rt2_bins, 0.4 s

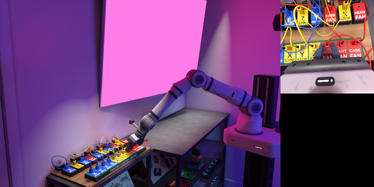R 646 -455 56, 16 -56 -81, -96 -27 -1, 25. Base. Camera 1583 673 654, -66 -73 -18, -74 67 0

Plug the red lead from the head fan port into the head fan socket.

0 125 140 149 128 128 128 198 128 128 128
